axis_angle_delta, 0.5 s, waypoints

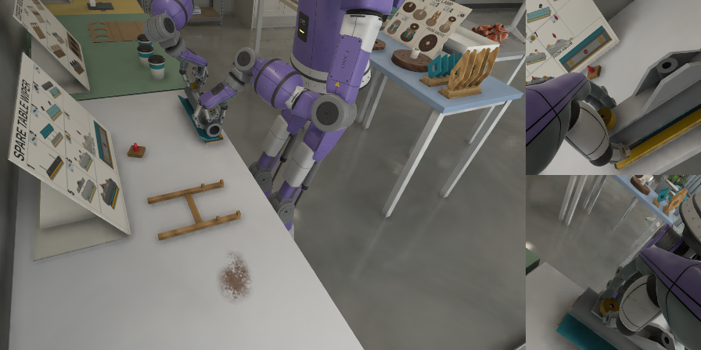R 314 -188 874, 0 -1 -100, -100 -10 0, 15, tips 12 30 124, 25 60 125, 6 61 125, -10 43 56. L 314 -2 834, 0 0 -100, -100 2 0, 43, tips 16 -19 124, 24 -77 125, 7 -77 125, -10 -43 55. Base. Camera 615 851 1428, -39 -64 -66, -90 42 11

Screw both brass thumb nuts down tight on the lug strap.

right position: 0.0 0.0 0.0; rotation: 0.02 0.00 -1.00 9.6; gripper: 0.2; thumb: 1.1 3.8 -1.9; index: -0.5 -2.3 -1.1; middle: 0.0 -2.0 -1.0; ring: 0.0 0.0 0.0
left position: 0.0 0.0 0.0; rotation: 0.32 -0.72 -0.62 0.1; gripper: 2.8; thumb: 0.4 -4.1 -1.5; index: -0.2 2.2 -0.5; middle: -0.1 2.1 -0.7; ring: 0.0 0.0 0.0
base: 0.0 0.0 0.0
